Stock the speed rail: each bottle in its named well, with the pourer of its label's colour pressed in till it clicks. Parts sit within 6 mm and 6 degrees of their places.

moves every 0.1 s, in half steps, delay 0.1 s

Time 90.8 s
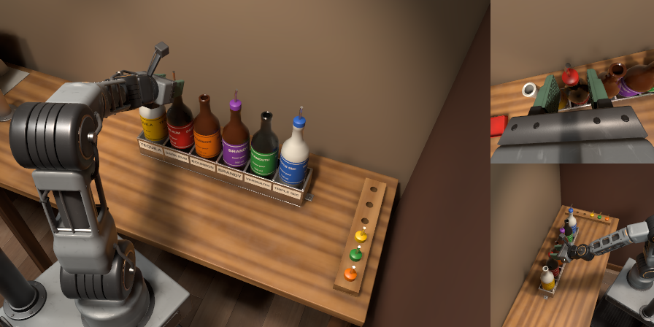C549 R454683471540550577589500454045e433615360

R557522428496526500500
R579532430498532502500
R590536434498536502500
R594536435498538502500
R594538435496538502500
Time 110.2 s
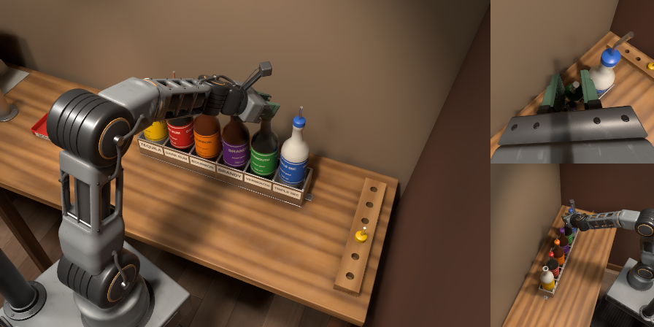C549 R516684457571555544552500415028e444618370

hold
hold
R500492498502498498500
hold
hold
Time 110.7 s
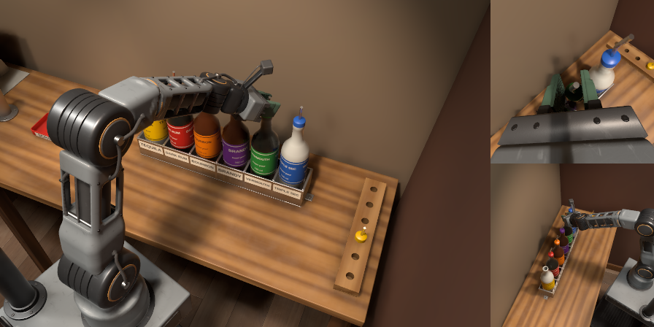C549 R516684457571555544553499415028e444618370

hold
R498496498500500500517
hold
R498498498
hold
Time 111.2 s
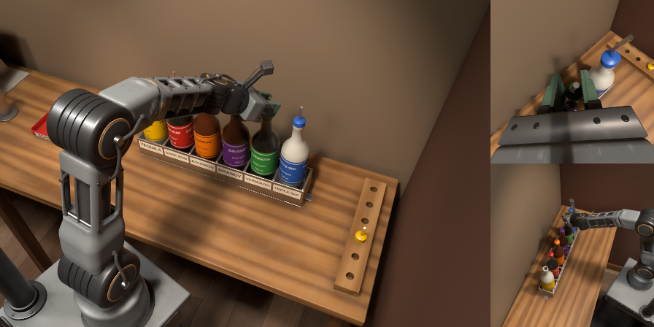C549 R516683457571555544553499415034e443618369

R496504498
R494504496
R483498489
R473492480500502500500
R464492468498504500500
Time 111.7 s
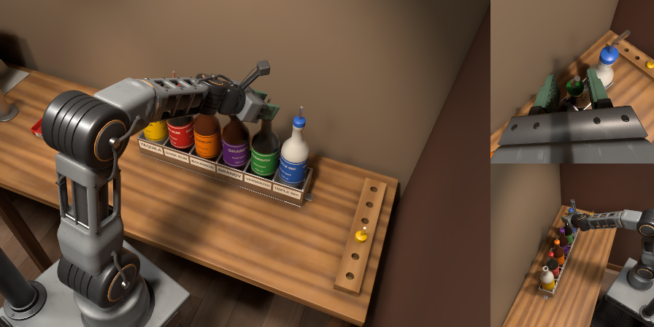C549 R513683454571555544553499415045e441617367

R463500457498506500500
R484514443498512500500
R512526437498520502500
R544538437498530504500
R566546439500536502500
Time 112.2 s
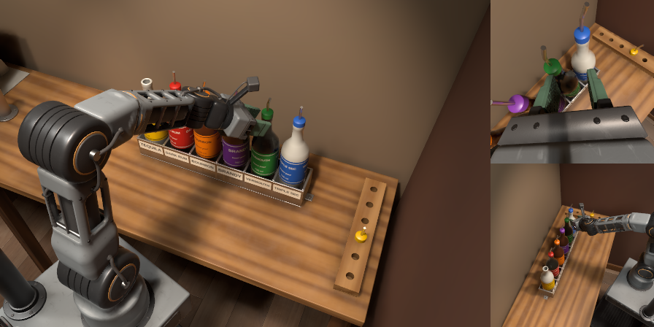C549 R513687439576556532539499408045e438616361

R578552442500536500500
R585554448498534500500
R585556450498532500500
R585558452500530500500
R585558454500528500500
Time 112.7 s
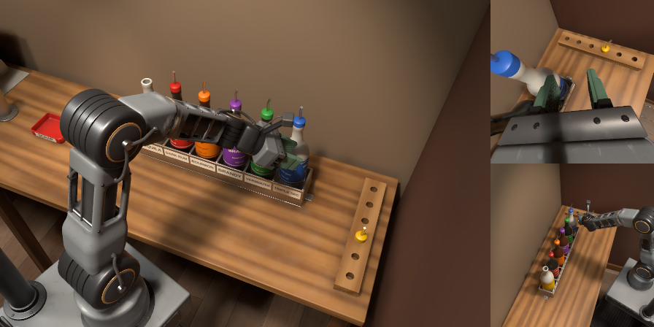C549 R535701426582556507510499400045e451620372

R583560454500524498500
R581562454500522498500
R581562452500520498500
R579562452500518498500
R575562455502516498500
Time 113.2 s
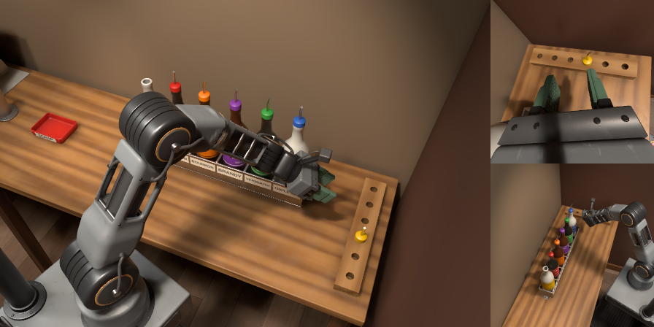C549 R556718414583555491490499401045e469630380

R565554461502512498500
R554542468500508498500
R536530477500506498500
R523518486
R510508495
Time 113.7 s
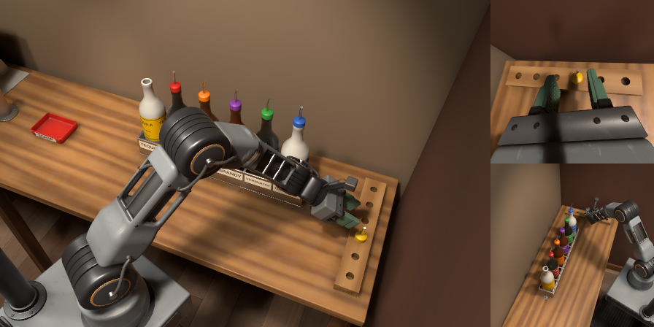C549 R569728406583554485482500402045e480639382

hold
R500500500
hold
R502502500
R508514499
R516528497
R528546494
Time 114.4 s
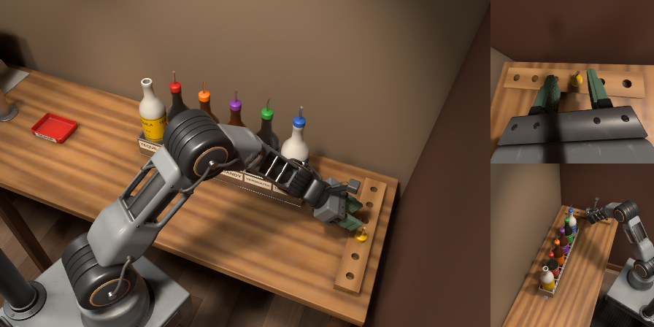C549 R571731406583554485482500402045e483642382

R534556494
R532554494
R526544494500500500492
R518530497
R510520499500500498471
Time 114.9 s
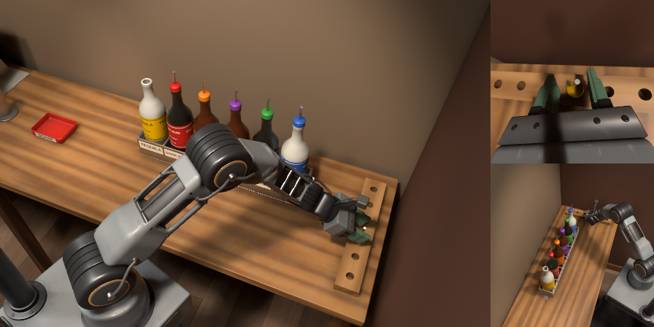C549 R578743404583554485482500402044e491652384

R504510500
R502504500
hold
hold
R502490500
R500474500
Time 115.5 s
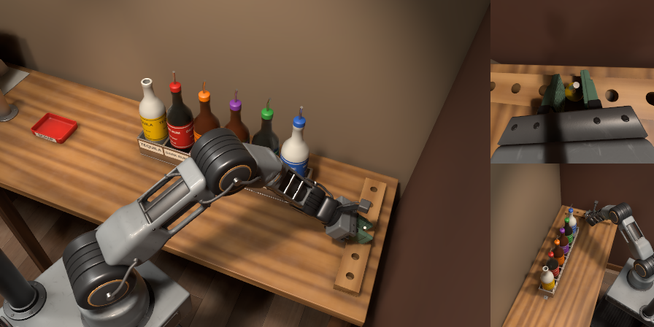C549 R579745405583554485482500402028e491653384

R496448502
R488430505
R469426516500500502500
R446428530500498502500
R429438539
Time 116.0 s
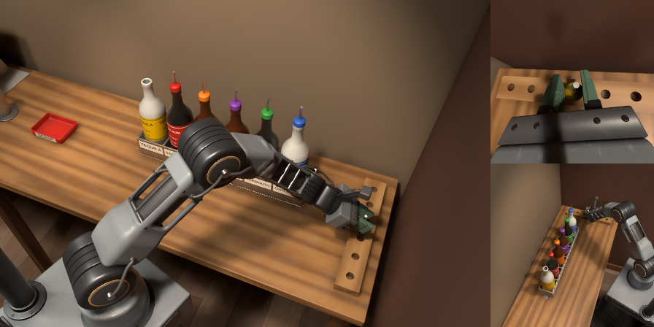C549 R575729407583554485482500402028e482641382

R419448544500496500500
R413456546500494502500
R409458547500492502500
R409460547498490500500
R409462547498488500500
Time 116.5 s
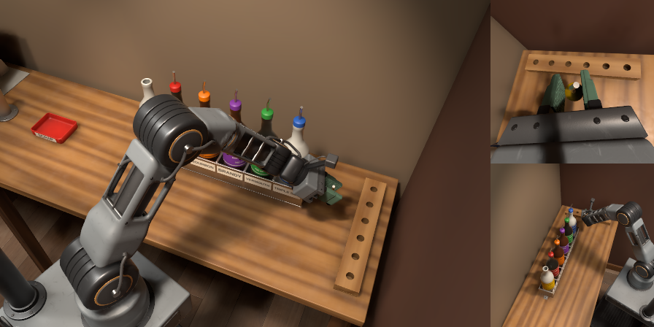C549 R552716418583555490488500401028e465629382

R407464547500486500500
R407464547500484500500
R407464547500482500500
R407466549500480502500
R407466549500478502500
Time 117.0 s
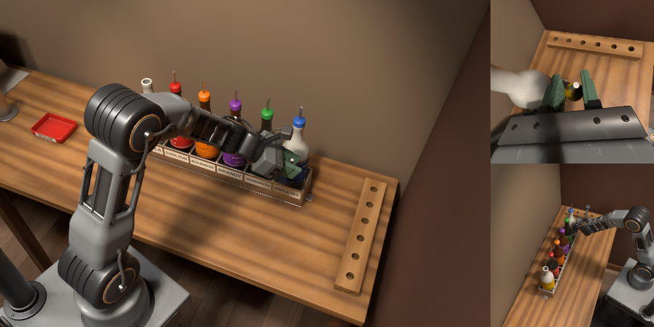C549 R527706430584554502502499400028e449621377

R407466549500476500500
R405468549500476500500
R405468549500474500500
R403468549500470500500
R403466549500468502500
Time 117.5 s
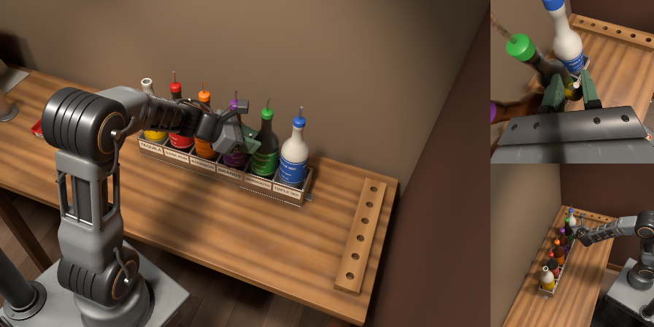C549 R499696443581554523528499404028e438617369

R403468549500468502500
R403470549500466500500
R401470551500464500500
R402470553500464502500
R402472557500464502500
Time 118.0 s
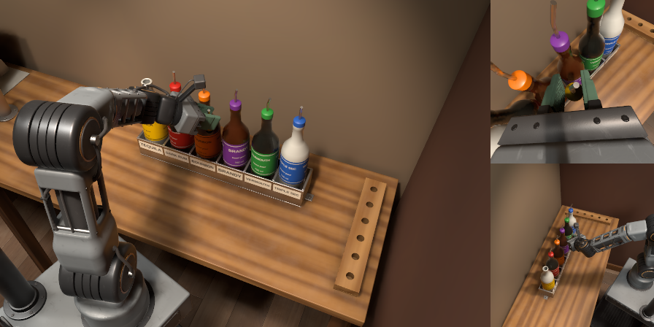C549 R475689454571555543553499415028e433616362

R402474559500464500500
R404476561500462500500
R406476563500462500500
R406474563502464500500
R408476561502466500500
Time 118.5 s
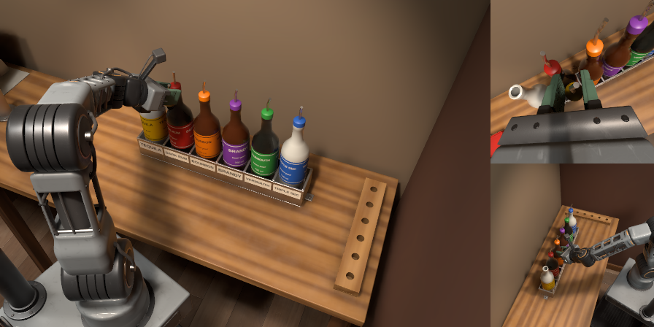C549 R450682469553555564577499437028e431616364

R420478554502470500500
R435482545502476500500
R454488531502482500500
R473492518502490500500
R489496509
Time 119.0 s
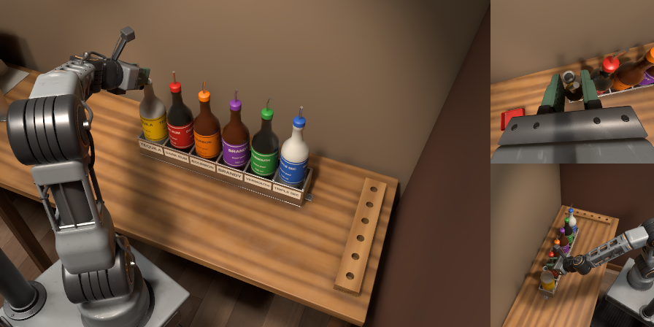C549 R432678481538554575589499455028e429617368

R496498502500498502500
hold
R502500500
R502500502
R507500514
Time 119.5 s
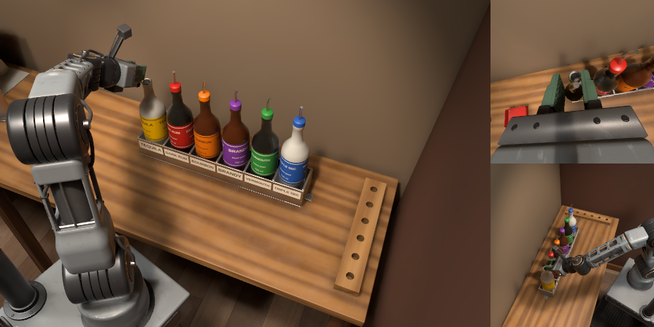C549 R431677481537554575590500456028e429617368

R514500525
R518504533
R516506533
R512510523
R507512514
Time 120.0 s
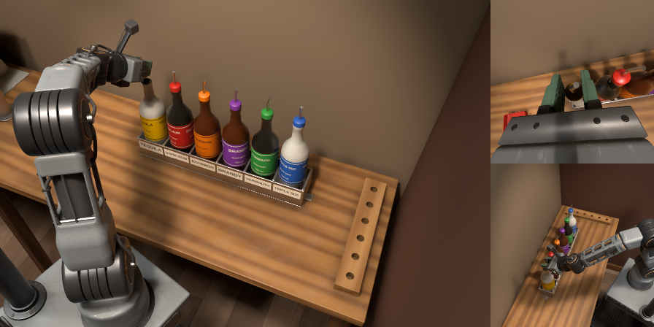C549 R435679489537555575590500456028e429619375

R502516506
R500520502
R500524500
R500526500
R500534498
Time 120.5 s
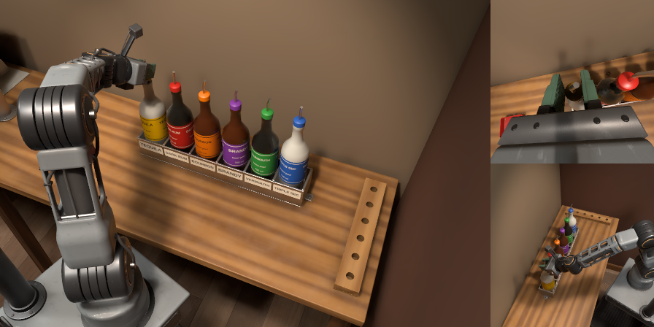C549 R435683490537554575590500456028e429620377

R502538500
R502538500496500500500
R502534500
R502516500
R502496500
